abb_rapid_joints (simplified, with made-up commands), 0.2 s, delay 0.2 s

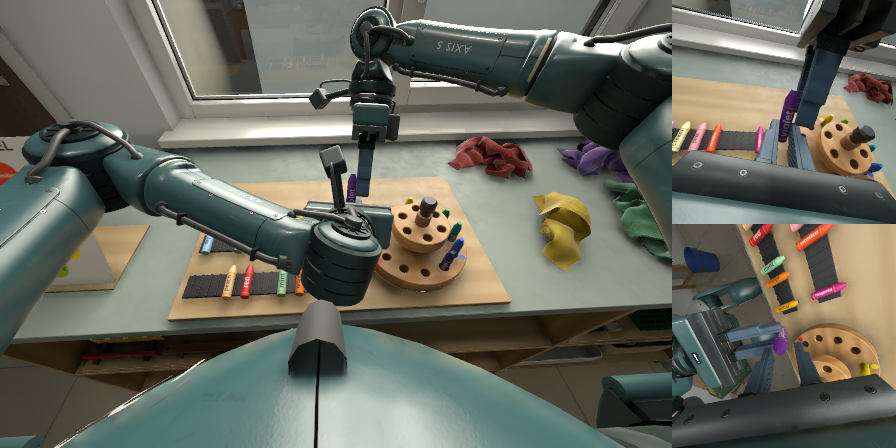R joints 100 20 -96 75 -52 103 -23, 430 -65 191, -50 9 -86, 85 -13 -51, 29. L joints 86 9 -97 127 25 -105 103, 409 -44 169, 85 -14 -50, -17 -99 0, 14. Torso joints 281. Base. Head -3 49. Camera 107 -4 467, 66 -3 -75, -5 -100 0
T_ROB_R: MoveAbsJ [99.9,20.1,-95.7,75.2,-52.4,102.6,-23.1], v10, fine, tool0;
T_ROB_R: g_MoveTo 29.5;
T_ROB_L: MoveAbsJ [86.2,9.0,-96.6,127.4,25.1,-104.8,103.0], v10, fine, tool0;
T_ROB_L: g_MoveTo 14.4;
Set_torso [281.3];
Set_base [0.0,0.0,0.0];
Set_head [-2.9,48.7];

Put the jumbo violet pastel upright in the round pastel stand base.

T_ROB_R: MoveAbsJ [99.9,18.9,-95.5,74.3,-52.5,102.2,-22.6], v30, fine, tool0;
T_ROB_L: MoveAbsJ [85.9,7.3,-96.3,126.0,25.3,-105.3,102.9], v40, fine, tool0;
T_ROB_L: g_MoveTo 8.9;
Set_base [0.0,0.1,0.0];
